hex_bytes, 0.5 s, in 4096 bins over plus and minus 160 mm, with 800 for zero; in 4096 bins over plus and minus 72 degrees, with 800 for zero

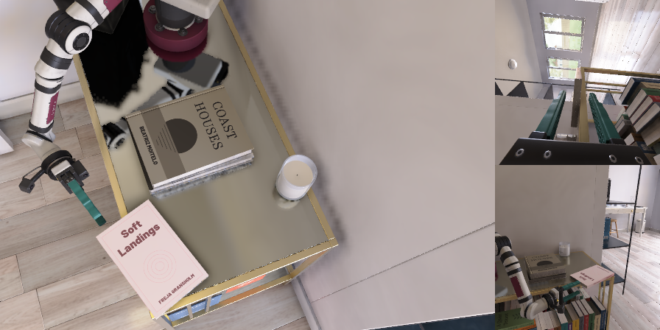R -234 956 273, 65 -1 -76, 1 100 0, 45. Camera 1600, 9 91 39, 99 -10 0

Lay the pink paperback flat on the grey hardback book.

7FE8068E07F87FF80B793
